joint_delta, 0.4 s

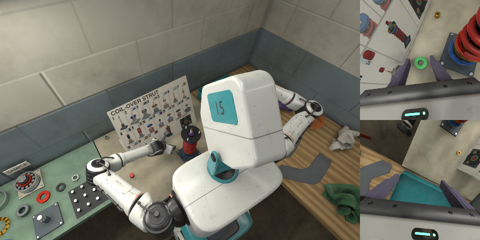R joints 98 82 -84 117 -83 102 -80, 361 -394 1027, 0 0 -100, 91 42 0, 128. L joints 81 29 -115 103 -131 34 42, 474 -6 809, 32 -47 -82, -82 -57 0, 60. Torso joints 387. Base. Camera -60 246 1856, 52 -31 -80, -50 -87 2

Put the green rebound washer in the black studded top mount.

R500500500499501500500500 L485488498479486492504500
